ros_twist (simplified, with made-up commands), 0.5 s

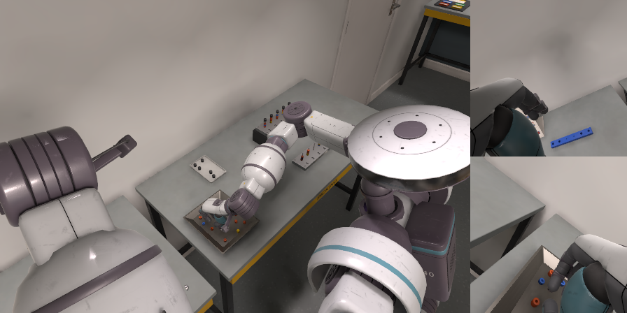R 610 49 31, 9 -1 -100, 99 -6 9, 4, tips 24 41 133, 27 76 136, 9 55 92. L 502 516 674, 0 0 -100, -100 0 0, 119, tips 21 14 152, 30 -130 154, 6 -130 154. Base. Camera 100 610 1130, 41 -59 -70, -83 -56 -2

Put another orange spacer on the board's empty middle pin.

right_twist: {linear: {x: -0.001, y: 0.010, z: -0.003}, angular: {x: 0.00, y: 0.00, z: 0.01}}
right_gripper: {position: 0.003}
right_thumb: {thumb_x: 0.000, thumb_y: 0.000, thumb_z: 0.000}
right_index: {index_x: 0.000, index_y: 0.000, index_z: 0.000}
right_middle: {middle_x: 0.000, middle_y: 0.000, middle_z: 0.000}
left_twist: {linear: {x: 0.000, y: 0.000, z: 0.000}, angular: {x: 0.00, y: 0.00, z: 0.00}}
left_gripper: {position: 0.119}
left_thumb: {thumb_x: 0.000, thumb_y: 0.000, thumb_z: 0.000}
left_index: {index_x: 0.000, index_y: 0.000, index_z: 0.000}
left_middle: {middle_x: 0.000, middle_y: 0.000, middle_z: 0.000}
cmd_vel: {linear: {x: 0.000, y: 0.000}, angular: {z: 0.000}}
